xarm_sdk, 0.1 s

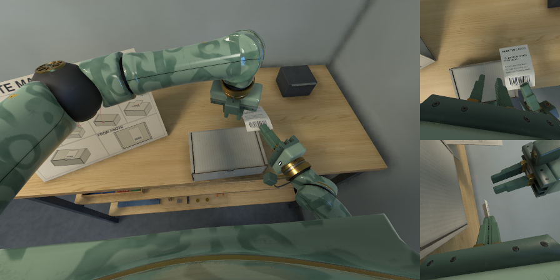R 401 -184 968, 93 37 -2, 1 2 100, 0. L 438 -97 1002, 17 -7 -98, -34 -94 1, 24. Base. Camera 117 -5 1408, 51 -4 -86, -8 -100 0
right.set_servo_cartesian([400.7, -184.5, 968.1, 90.9, 0.7, 111.9])
right.set_gripper_position(1)
left.set_servo_cartesian([437.7, -96.8, 1001.6, 179.7, -10.5, -19.6])
left.set_gripper_position(185)
base.move(0.0, 0.0, 0.0)

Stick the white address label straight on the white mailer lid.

right.set_servo_cartesian([363.0, -141.7, 962.4, 90.6, 0.7, 112.3])
right.set_gripper_position(0)
left.set_servo_cartesian([437.8, -97.3, 1001.5, 179.7, -10.6, -19.6])
base.move(0.0, -0.1, 0.0)
